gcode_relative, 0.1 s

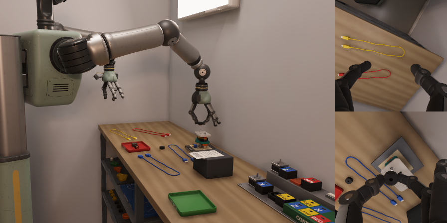R 683 -237 138, 0 1 -100, 48 -88 0, 19, tips 0 -19 145, 23 84 143, 0 17 146, -23 77 145. L 501 301 211, 0 0 -100, -1 100 0, 70, tips 0 44 145, 23 -102 129, 0 -43 147, -23 -103 129. Base. Camera -401 -1272 431, 64 75 -16, 76 -64 2

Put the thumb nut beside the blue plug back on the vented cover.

T1 G91 G1 X-0.2 Y-0.4 Z-1.9 A-0.2 B0.2 C-0.5 S3.9
T2 G91 G1 X0.0 Y0.0 Z0.0 A0.0 B0.0 C0.0 S70.2
